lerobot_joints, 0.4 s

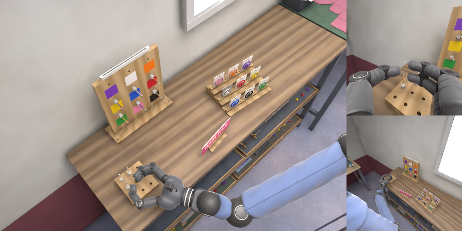R joints 9 17 -65 96 43 -10 105, 707 121 114, 94 33 -6, 33 -94 1, 15, tips 0 -19 159, 15 18 160, -15 18 160. Torso joints 912. Base. Camera 340 300 1069, 37 -41 -83, -79 -61 -5
{"j1.pos": 9.2, "j2.pos": 17.3, "j3.pos": -64.7, "j4.pos": 95.8, "j5.pos": 43.0, "j6.pos": -10.2, "j7.pos": 104.9, "grip.pos": 10, "thumb_x.pos": 0.0, "thumb_y.pos": -19.3, "thumb_z.pos": 159.0, "index_x.pos": 15.2, "index_y.pos": 17.8, "index_z.pos": 160.0, "middle_x.pos": -15.2, "middle_y.pos": 18.1, "middle_z.pos": 160.5, "t1.pos": 912.1, "forward.pos": 0.0, "left.pos": 0.0, "turn_left.pos": 0.0}

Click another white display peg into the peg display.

{"j1.pos": 9.4, "j2.pos": 15.7, "j3.pos": -64.7, "j4.pos": 90.2, "j5.pos": 43.0, "j6.pos": -7.0, "j7.pos": 107.3, "grip.pos": 9, "thumb_x.pos": 0.0, "thumb_y.pos": -19.6, "thumb_z.pos": 159.0, "index_x.pos": 15.2, "index_y.pos": 17.4, "index_z.pos": 159.9, "middle_x.pos": -15.2, "middle_y.pos": 18.1, "middle_z.pos": 160.4, "t1.pos": 911.0, "forward.pos": 0.1, "left.pos": -0.1, "turn_left.pos": 0.0}
